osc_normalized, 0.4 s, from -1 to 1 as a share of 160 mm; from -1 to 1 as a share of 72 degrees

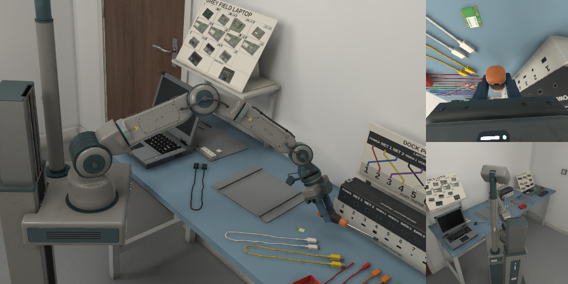R 820 -81 81, 47 -38 -79, 63 77 1, 31. Base. Camera 261 -1289 1013, 11 87 -48, 99 -9 8

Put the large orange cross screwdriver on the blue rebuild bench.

[0.121, -0.056, -0.259, 0.002, 0.004, 0.012, 0.60, 0.000, 0.000, 0.000]
